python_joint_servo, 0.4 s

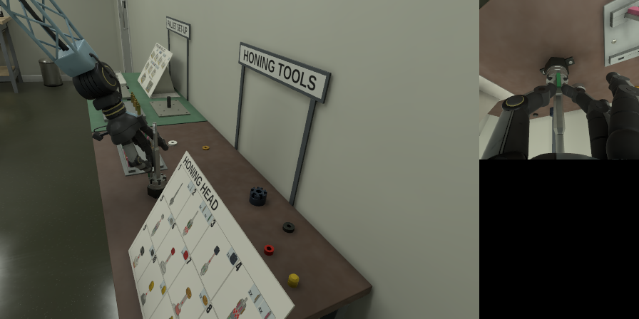R joints -6 21 -19 128 -40 17 1, 611 -186 108, 24 -35 -90, 89 44 7, 7, tips 0 -17 175, 30 95 176, 0 13 177, -30 95 177. Torso joints 436. Camera 15 -759 580, 80 36 -48, 45 -89 9
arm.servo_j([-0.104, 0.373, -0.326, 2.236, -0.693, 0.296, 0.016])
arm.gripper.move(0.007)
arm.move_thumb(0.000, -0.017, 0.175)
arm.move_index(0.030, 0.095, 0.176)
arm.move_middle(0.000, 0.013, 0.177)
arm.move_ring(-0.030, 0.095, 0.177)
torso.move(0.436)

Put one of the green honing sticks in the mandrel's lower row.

arm.servo_j([-0.115, 0.389, -0.340, 2.240, -0.704, 0.278, 0.033])
arm.gripper.move(0.008)
arm.move_thumb(0.000, -0.018, 0.175)
arm.move_index(0.030, 0.095, 0.177)
arm.move_middle(0.000, 0.014, 0.177)
arm.move_ring(-0.030, 0.095, 0.176)
